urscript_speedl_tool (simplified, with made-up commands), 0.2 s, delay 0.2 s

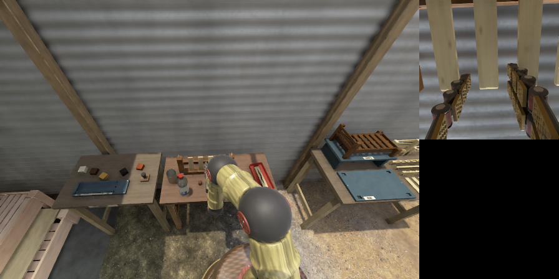R 12 926 628, -8 4 100, -100 0 -8, 53. Camera 1082, 0 73 68, 100 0 0

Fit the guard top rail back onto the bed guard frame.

speedl(in_tool([-0.135, 0.008, -0.029, -0.35, 1.13, -0.18]), a=5)
rq_move(153)
